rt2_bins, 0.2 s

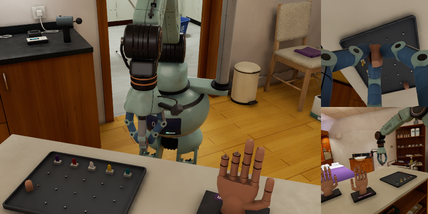R 542 66 219, 1 0 -100, 64 -76 0, 15, tips 0 -15 146, 14 8 146, -14 8 145. Base. Camera 1192 267 684, -85 -21 -48, -25 97 1

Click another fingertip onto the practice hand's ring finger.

0 125 164 139 128 128 131 254 128 128 128 128 128 128 128 128 128 128 128 128
